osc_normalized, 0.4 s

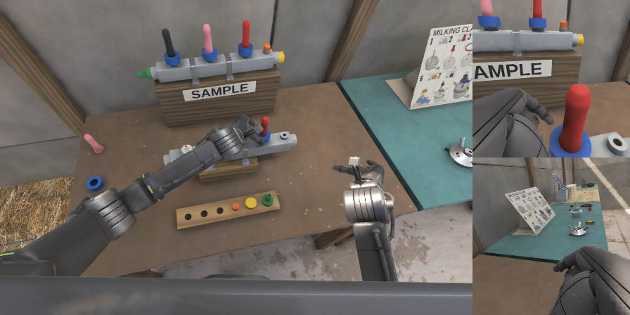R 430 -312 185, 73 16 -67, 21 -98 0, 60, tips 13 -11 103, 13 88 104, 5 37 62, -9 33 55, -18 32 51. L 565 -60 152, 21 -64 -74, -95 -30 -1, 38, tips 14 -2 104, 13 -68 106, 5 -37 53, -9 -36 47, -18 -35 43. Base. Head 1 58. Camera 121 -1 710, 53 1 -85, 1 -100 0

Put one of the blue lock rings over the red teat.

[0.000, 0.007, 0.002, 0.000, 0.000, 0.000, -0.49, 0.000, 0.000, 0.000, 0.000, 0.000, 0.000, 0.000, 0.000, 0.000, 0.000, 0.000, 0.000, 0.000, 0.000, 0.000, 0.195, 0.038, -0.001, -0.001, 0.015, -0.003, 0.14, -0.008, 0.015, 0.000, 0.000, -0.021, 0.000, 0.000, 0.004, 0.043, 0.001, 0.007, 0.032, -0.002, 0.006, 0.025, 0.000, 0.000, 0.000, 0.000, 0.000]
